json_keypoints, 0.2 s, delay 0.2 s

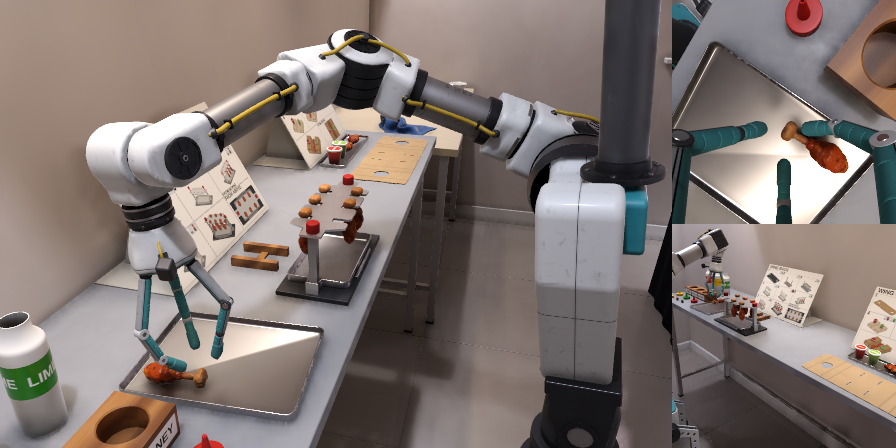R 508 221 913, -17 -5 -99, 94 30 -17, 41, tips 0 -27 200, 23 14 199, -23 13 200. Base. Camera 70 685 1399, 39 -82 -43, -90 -43 0
{"arm": {"points": [528.3, 226.9, 1031.0, 479.9, 212.0, 918.1, 537.1, 230.1, 907.5], "thumb": [0.0, -26.5, 199.7], "index": [23.3, 13.8, 199.2], "middle": [-23.4, 13.4, 199.6]}, "base": [0.0, 0.0, 0.000]}

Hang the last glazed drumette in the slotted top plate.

{"arm": {"points": [521.3, 224.6, 990.2, 476.2, 211.2, 876.7, 526.0, 226.5, 867.4], "thumb": [0.0, -21.5, 199.7], "index": [19.3, 11.8, 199.2], "middle": [-19.4, 10.4, 199.6]}, "base": [-0.1, 0.1, 0.000]}
